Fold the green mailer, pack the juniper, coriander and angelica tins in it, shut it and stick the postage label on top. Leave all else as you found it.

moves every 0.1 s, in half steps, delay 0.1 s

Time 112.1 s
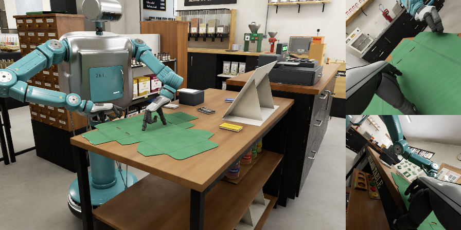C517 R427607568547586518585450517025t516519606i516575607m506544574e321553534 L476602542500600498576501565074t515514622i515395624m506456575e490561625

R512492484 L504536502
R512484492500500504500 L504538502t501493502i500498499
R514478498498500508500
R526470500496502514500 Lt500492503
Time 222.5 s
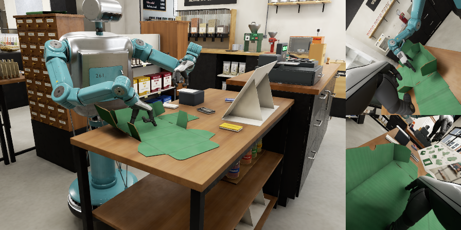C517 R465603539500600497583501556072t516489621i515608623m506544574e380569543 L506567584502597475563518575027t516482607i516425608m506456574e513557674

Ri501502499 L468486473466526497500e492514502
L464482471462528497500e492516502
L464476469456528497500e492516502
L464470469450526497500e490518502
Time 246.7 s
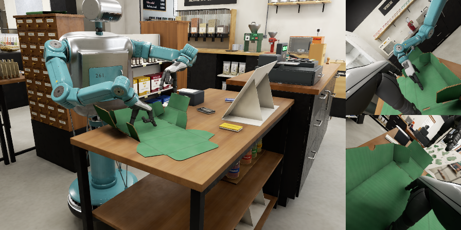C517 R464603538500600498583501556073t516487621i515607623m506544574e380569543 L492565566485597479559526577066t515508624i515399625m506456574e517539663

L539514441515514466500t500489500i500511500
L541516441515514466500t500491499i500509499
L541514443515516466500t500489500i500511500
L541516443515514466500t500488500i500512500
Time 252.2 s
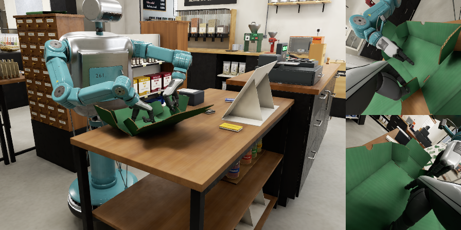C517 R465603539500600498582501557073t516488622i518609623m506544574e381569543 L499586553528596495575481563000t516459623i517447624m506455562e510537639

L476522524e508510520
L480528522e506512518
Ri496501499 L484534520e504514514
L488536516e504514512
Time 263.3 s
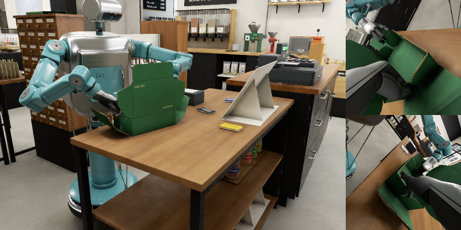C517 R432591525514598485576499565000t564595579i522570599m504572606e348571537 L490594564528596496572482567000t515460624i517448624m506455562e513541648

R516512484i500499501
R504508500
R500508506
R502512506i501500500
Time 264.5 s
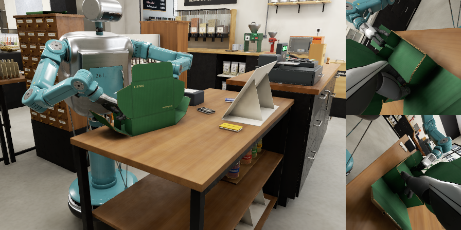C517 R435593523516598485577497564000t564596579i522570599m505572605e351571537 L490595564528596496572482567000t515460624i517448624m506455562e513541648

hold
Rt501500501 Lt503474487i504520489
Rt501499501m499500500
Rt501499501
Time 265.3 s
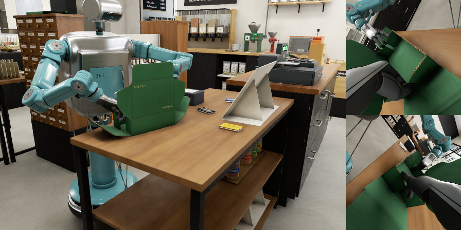C517 R435594523516598486577497564000t564597579i523570599m504572605e351572537 L490594563528596496572482567000t515459623i517448624m507455562e513541648

Ri501501502
Rt502498502 L500512502t503477489i504519491
R496524502t502498502i501501503m500500499 Lt501489496i501509497
R496528502 Lt500501500i500499500
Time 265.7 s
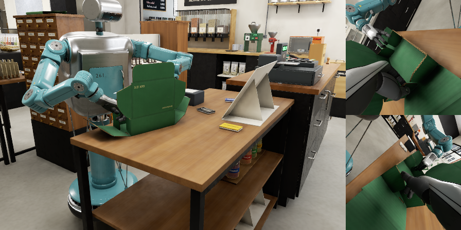C517 R435594523516598486577497564000t564597579i523570599m505572606e351572538 L490594564528596496572482567000t515460623i517448624m507455562e513541649

R494530502t502497502
R494532504i500501503 Lt500501500i500498500
R494532504t503496503 L502504498t501501500i500498500
Rt504496503 Lt500503500i499496500
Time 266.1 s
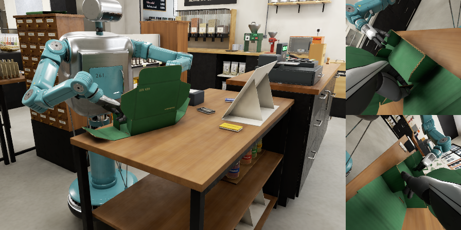C517 R436595523516598487577496564000t562597579i523569599m505572605e351572538 L490595564528596496572482567000t514463624i517446624m507455562e513541649

Lt501511500i499489501m500499504
R494534502 Lt501513500i499489501m500501506
Rt505495503 Lt500509500i499491501m500502508
Rt506495503i501502503 Lm500501504
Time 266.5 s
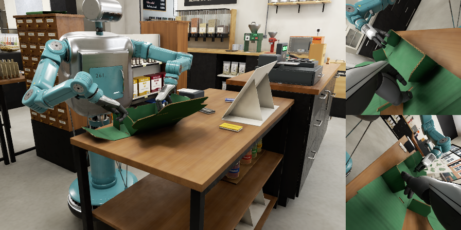C517 R436595523517598487577495564000t562597579i522569599m505572605e351572538 L490595564528596496572482566014t515473624i516435625m507455567e513541648

Lm500500502
Rt507494504 Li500499500m500500502
hold
Ri501503503 Lm500500502
Lm500500502
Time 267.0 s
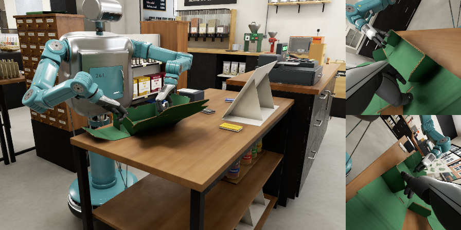C517 R436595523516598488577495564000t563597579i523569599m505572605e351572538 L490595564528596496572482567017t515475624i515431625m507456572e513541648

hold
L502480498502500500500m500500502
L504450500
Rt506493504i501503504 L502450500
L502476500
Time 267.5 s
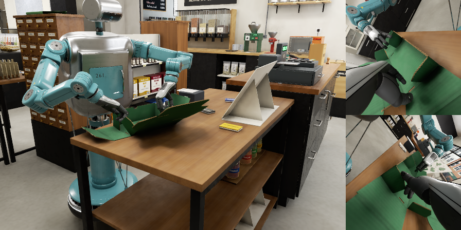C517 R436595523516598488577495564000t563597579i523569599m505572605e351572538 L491592564528596497572481566017t515475624i515431625m507457574e514539648

Ri501504504
R494536502t508493504
Rt508492504
hold
hold
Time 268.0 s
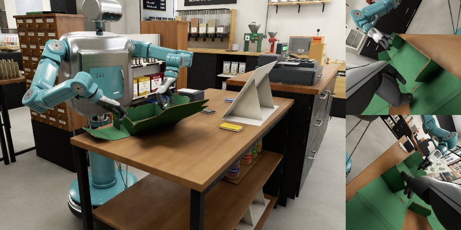C517 R436595523516598488577495564000t564597579i523569599m505572605e351572538 L491586564528596497572481566017t515475624i515431625m507456574e514538648

Rt508492504 L508504502
L518508508502504500500i500501500
Rt507493505 L528508496t500499500i500502500
L534504471t500501500i499500500
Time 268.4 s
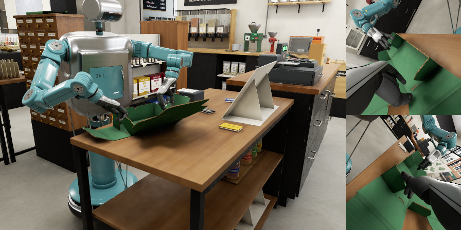C517 R436595523516598488577495563000t563596579i523569599m505572605e351572538 L492587565528596497573481566017t515475624i515431625m507456574e514538649

L535502453t500496500i500503500
Rt508492505i501505504 L535502449i500504500
Rt509491505 L527502460500500500500i500505500
L516500474t500497500i500505500
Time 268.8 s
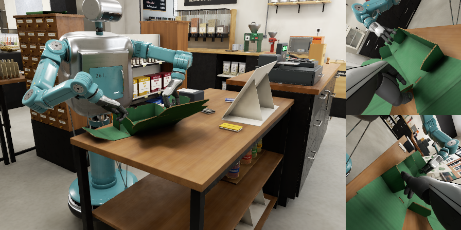C517 R436595523516598488577495563000t563596579i523569599m505572605e351572538 L498588559528596497574481565014t515474624i515433625m507456574e512538643

L508500488t500497500i500505500
L504502494i501505500
Lt500497501i501505500
Rt509490507i500502501 Lt500497501i501505500
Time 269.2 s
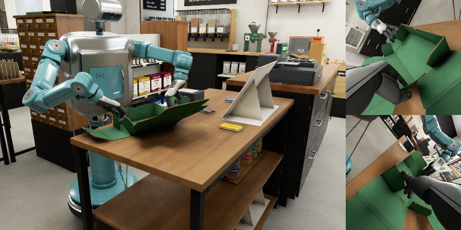C517 R436595523516598488577495563000t564597578i523572602m505572605e351572538 L502587555527596497574481565006t515469624i516440626m507456574e510538640

R494526502i500500499 Lt501500500i500502500
R494530502 Lt501490496i502512495m500500498
Ri500499498 Lt502479492i504522490m500500497
R492530500t507490507i500499498 Lt502475489i505527486m500500497
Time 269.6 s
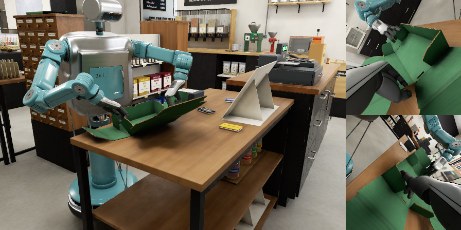C517 R436596523514598488577496563000t567596578i523572602m505572605e352572538 L501587554527596497574481565002t516467624i516443626m507456574e510538640

R492530500i500498498 Lt502482492m500500497
Rt507489508 Lt502483493i505525487m500500497
Rt507489508 Lm500500497
Rt507488509i501499499 Lm500500497
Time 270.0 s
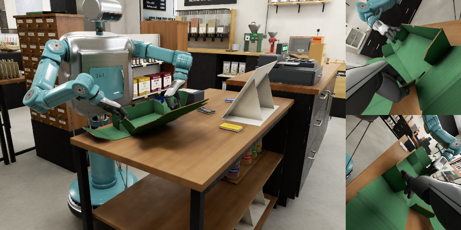C517 R436597523514598489577496563000t566597577i522571600m505572605e352572538 L501587554527596497574482565000t516460622i517446624m507456570e510538640

Rt507488509 L500502498500500500500m500500497
Rt507487510i501499499
Rt507487510 L502502500m500500497
Rt506488511i500499500
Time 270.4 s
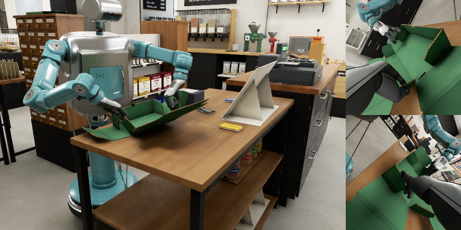C517 R436597523514598489577496563000t565596578i523570599m505572605e352572538 L501587554526596496574482565000t515460622i517447624m507456566e510538640

Rt507487510 L500502498500500500500
Rt507487511 Lm500499498
Rt505488510
Rt507487510
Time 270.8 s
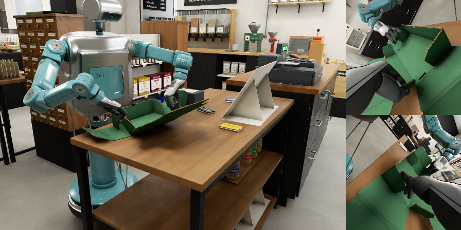C517 R436596523514598489577496563000t565595579i523569600m505572605e352572538 L500587554526596495574483565000t515461622i517447624m507455563e510538640

Rt505489510 Lt502485494i504520490
Ri500501499 Lt501493498i502509497
Lt500501500i500499500
Lt500501500i500499500
Lt500501500i499499500
Lt500502500i500498500
Lt500504500i499495500m500500501
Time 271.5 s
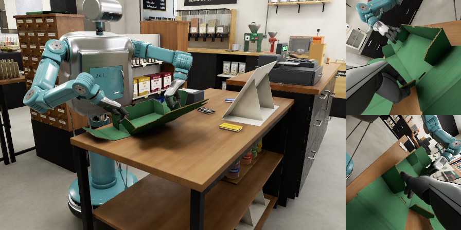C517 R436596524514598489577496563000t564595580i522570599m505572605e352572538 L501587554526596496574483565000t515463622i517445625m507455563e510538640

Lt500512501i499488500m500502504
Ri501501500 Lt500512501i499486500m500501503
Lt500507501m499501507
Rt504491508 Lt500504501i499497500
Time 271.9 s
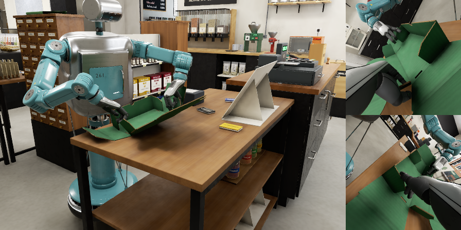C517 R435596523514598489577496564000t565594581i522569599m505572605e352572538 L500587554526596496574482565009t515470623i516436625m507456565e510538640

Rt504492507i500501501 Lm500500506
Rt503492507 Lt501502501i500502501m500500503
R494524502t503493506 Lm500500502
R494514502t502493506 Lm500500502
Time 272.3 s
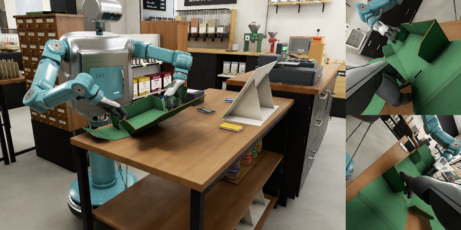C517 R435596523514598489577496564000t566593581i523570600m505572605e352572538 L500587554526596496574482565018t514476624i515430625m506457572e510538640

R492498508488498502500t503494506
R486480514490498502500t503494505
R478460524494500502500t502496504 Lt501499500
R470442530496500504500t500499501i500499499 Lt500499500
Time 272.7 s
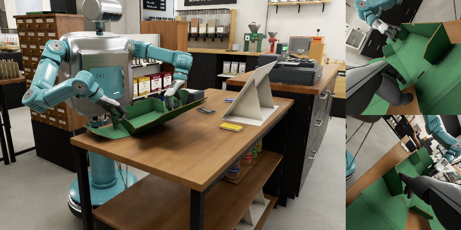C517 R434595524512598487576499564000t567590585i523570600m505572605e351571537 L501587554526596496574482565018t515477625i515431626m506457574e510539640

R465434535500500506500t498505496 L500500500
R465434535502502508500t497507493
R478454524t497506494
R490482510t498504496
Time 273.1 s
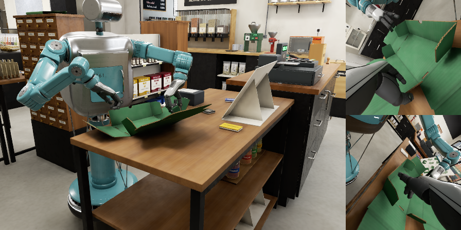C517 R427581531508599486577503564000t567592584i523570599m505572605e347568535 L500587554526596496574482565017t515476625i515431626m506457574e510538640

R498498502
hold
hold
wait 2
R500500500 L498500502502500498500
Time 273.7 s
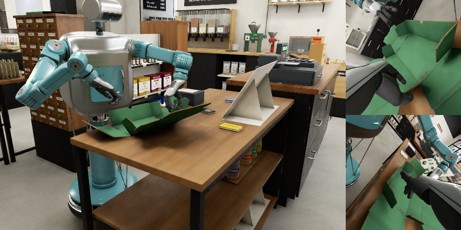C517 R426579532507599486577503564000t565596580i523570599m505572605e347567534 L501587554526596496574482565017t515476625i515431626m506457574e510538640

hold
L498500500502500498500
R500500500
hold
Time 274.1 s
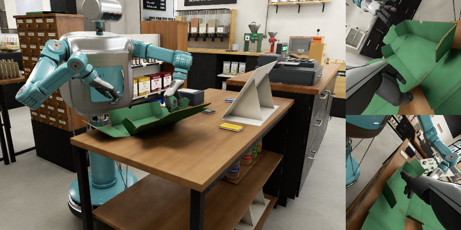C517 R426579532507599486577503564000t565596580i523570599m505572605e347567534 L500587554527596497574481564017t515476625i515431626m506457574e510538639

hold
L506502508498496500500t500495500i500504500
L510504514498492500500t500494499i500506499m500499500
Lt500498500i500503500
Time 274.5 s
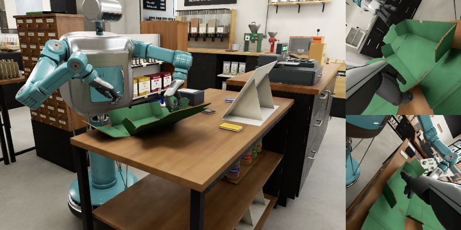C517 R426579532507599486577503564000t565596580i523570599m505572605e347567534 L501587555528596497573481566014t516473625i515433626m506457574e510538640

Lt499496500i500505500
L500502500i500504500
Lt500496500i501506500
Lt500495500i500505500
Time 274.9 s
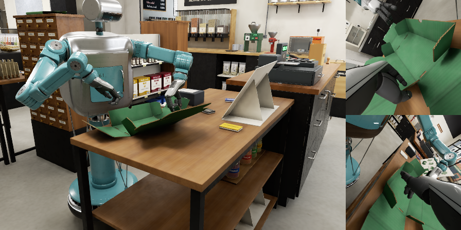C517 R426579532507599486577503564000t565596580i523570599m505572605e347567534 L501588556528596497572481567007t515469624i515439625m506456574e511538642

Lt500495500i500505500
Lt500495500i500506500
Lt500495500i501506500
Lt501493498i502508497
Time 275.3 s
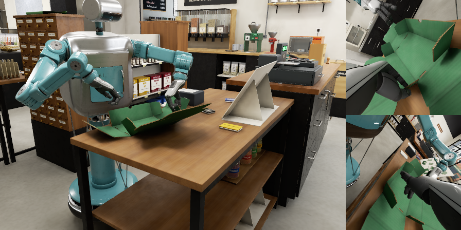C517 R426579532507599486577503564000t565596580i523570599m505572605e347567534 L501588556528596497572481567000t515464625i516443626m506456574e511538642

Lt502483493i503518491m500500497
L500502500t503474488i505526486
Lt503476488m500500497
Lt503476489i505524488m500500497
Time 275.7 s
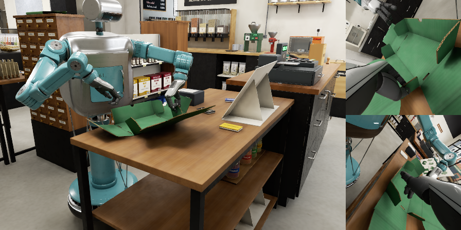C517 R426579532507599486577503564000t565596580i523570599m505572605e347567534 L501588556528596497572481567000t516460623i517448624m506456572e511539642

Lm500500497
Li505524487m500500497
Lm500500497
hold
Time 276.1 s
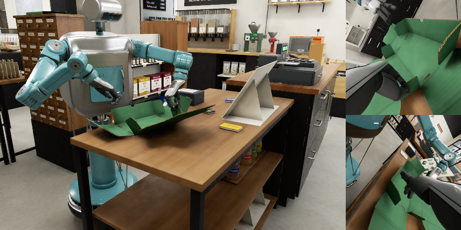C517 R426579532507599486577503564000t565596580i523570599m505572605e347567534 L501588556528596497572481567000t516460623i517448625m507456568e511538642

Lm500500497
hold
Lm500500497
hold
hold
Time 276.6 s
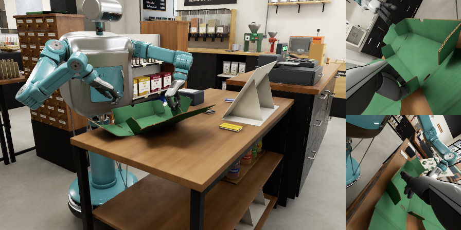C517 R426579532507599486577503564000t565596580i523570599m505572605e347567534 L501588556528596497572481567000t516460623i517448624m507456564e511538642

L494502500
L488502500502498500500
L482502504
L480502510
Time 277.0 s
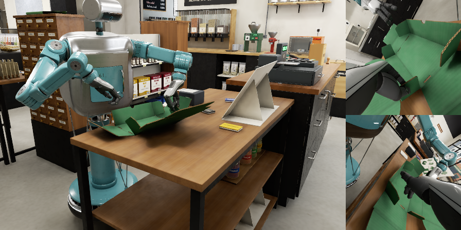C517 R426579532507599486577503564000t565596580i523570599m505572605e347567534 L500588556528596498571481568000t516460623i517448624m507456563e511538642

L478504514
L476508516
L476510516
L476514518500500500500
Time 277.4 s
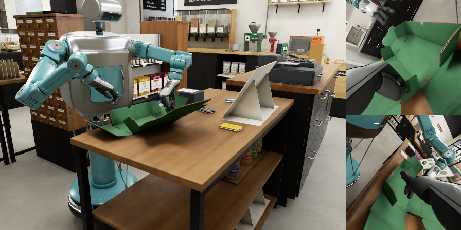C517 R426579532507599486577503564000t565596580i523570599m505572605e347567534 L495588558528596498571481568000t516460623i517448624m507456563e512539643

L478520518
L480524518
L486528518
L490530518
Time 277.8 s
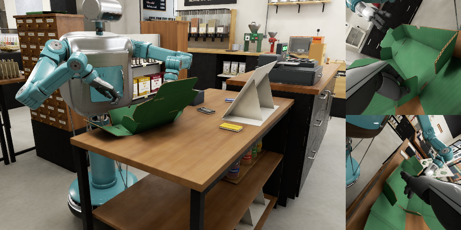C517 R426579533508599486577503564000t565596580i523570599m505572605e347567534 L490589561528596497571481568000t518460623i517448624m507456563e513540646

L494532514
L498532512
L502530508t498476489i504522488m500499500
L506528506
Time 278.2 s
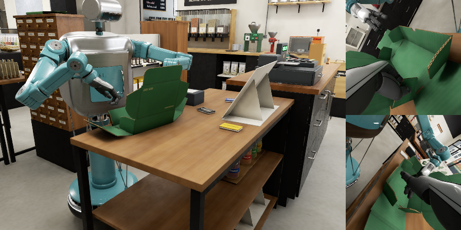C517 R425579533508599486577503564000t565596580i523570599m505572605e347567534 L488592564528596497571482568000t520460623i517449624m507456563e513542648

L504524504
L502518504
hold
L504516502
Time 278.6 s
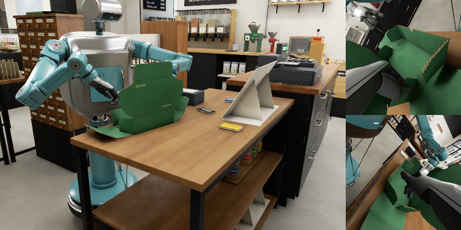C517 R426579533508599486577503564000t565596580i523570599m505572605e347567534 L488594565528596497571481568000t519461623i517449624m507455563e513543649

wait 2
Lt496476489
L504512500
hold
R494504500500496498500
R480508502500490494500
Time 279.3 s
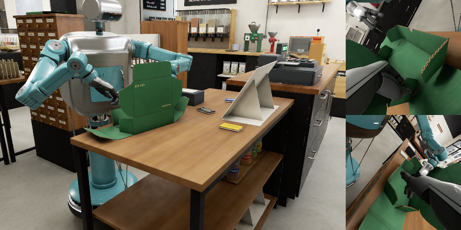C517 R426579533508599486577503564000t565596580i523570599m505572605e347567534 L488595565528596497571481568000t519461624i517449624m507455563e513543649

R476520502502488494500
R484538502502492496500
R498544496500496498500 Lt495475488
R510534488
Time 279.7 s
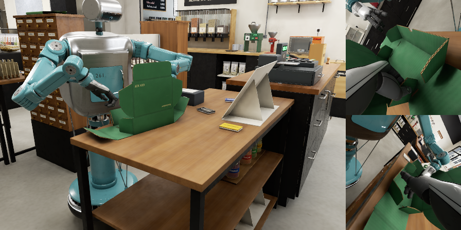C517 R422583533512598487573500569000t565596580i523570599m505572605e341569536 L488595565528596497571481568000t519461624i517449624m507455563e513543649

R518522482498500500500
R520514482
R518510484498500498500
R516512484i500500501
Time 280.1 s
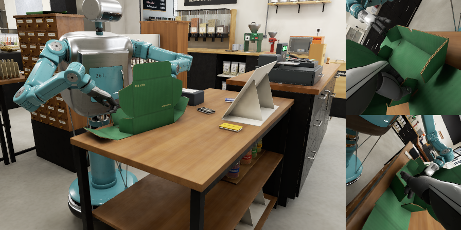C517 R425588530513598487572500569000t565596580i523569599m505572605e343570537 L488595565528596497571481568000t519461624i517449624m507455563e513543649

R516514484498500498500
R516516486i500501501
R522516480498500500500
R530518470
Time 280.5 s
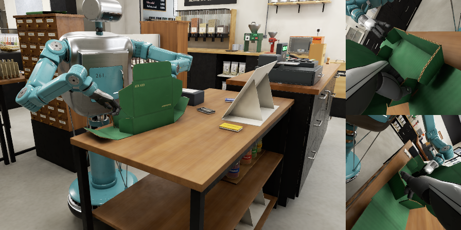C517 R428590527514598486572499569000t565596580i523569599m505572605e345570537 L488595565528596497571481568000t519461624i517449624m507455563e513543649

R528514472 Lt494475488
R514510490
R502508504
R500510506t499499502
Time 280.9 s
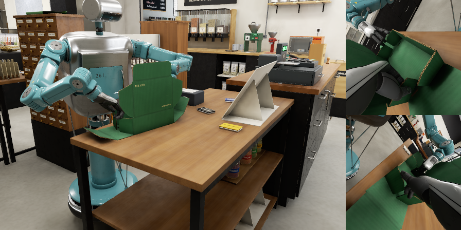C517 R432592523514598486572500569000t565597578i523570600m505572605e350570536 L488595565528596497571481568000t519461624i517449624m507455563e513543649

R502512504t500498502
Ri500499500
Rt501497503
hold
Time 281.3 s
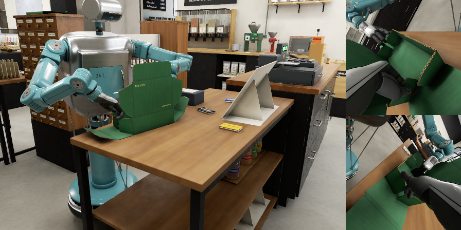C517 R433593524515598486573499569000t563597578i522570599m505572605e350570536 L488595565528596497571481568000t519461624i517449624m507455563e513543649

hold
R500512500t502497503i501501500
R500518500
R500524500
R498528502t502496504 Lt493475488
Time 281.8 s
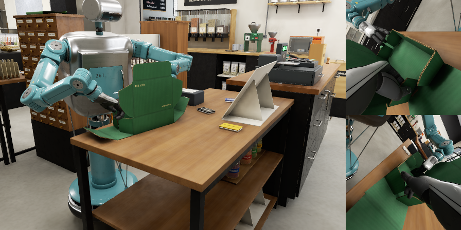C517 R433593524515598486573498569000t563597579i523569599m505572605e350570537 L488595565528596497571481568000t519461624i517449624m507455563e513543649

hold
R496526500
Rt503496505i501502502m500501502
hold
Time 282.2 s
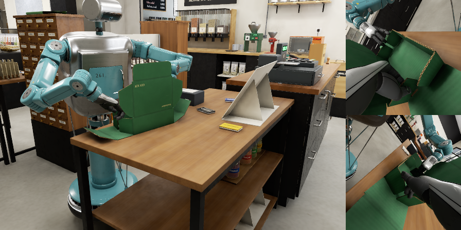C517 R433593524516598488573497568000t562597578i523569598m505572604e350571537 L488595565528596497571481568000t518461624i517449624m507455563e513543649

Rt504494505 L504512498
Rt504494505 L502502498500500500500
hold
Rt505493506
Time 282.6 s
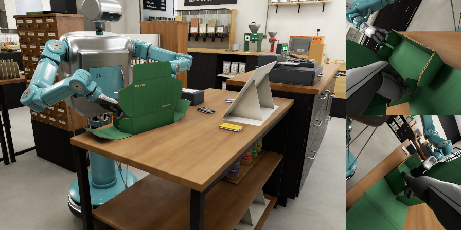C517 R433593524516598488573497568000t563597578i523569599m505572604e350571537 L488595565528596497571481568000t518461624i517449624m507455563e513543649

Ri501502502m500501503
L500502498
Rt506492506
Rt506492506m500502502
hold
Ri500502501 Lt493475487i504522489
Rt507492507m500503503
hold
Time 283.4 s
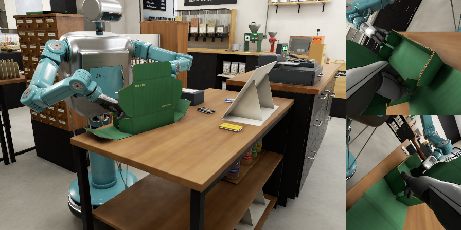C517 R433593524516598488573497568000t563597579i523570600m505571605e350571537 L488595565528596497571481568000t518461624i517449624m507455563e513543649

hold
Rt506491507
R498524498t502497502i500499499 Lt496486494i502513494
R500526498t498504496m500503504 Lt499499500i500501500
